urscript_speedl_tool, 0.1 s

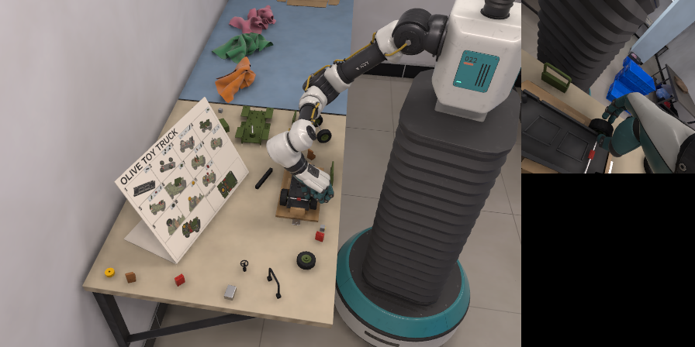R 158 1037 959, 0 100 0, 98 0 -19, 29, tips 15 25 124, 24 69 125, 6 68 125, -10 40 59, -22 40 54. Base. Camera 1877, -1 70 72, 100 1 0

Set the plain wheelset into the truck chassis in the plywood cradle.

speedl(in_tool([0.001, -0.001, -0.018, 0.00, 0.00, 0.00]), a=5)
rq_move(181)
set_thumb([0.000, 0.000, 0.000])
set_index([0.000, 0.000, 0.000])
set_middle([0.000, 0.000, 0.000])
set_ring([0.000, 0.000, 0.000])
set_little([0.007, -0.014, 0.021])
set_base([0.000, 0.000, 0.00])
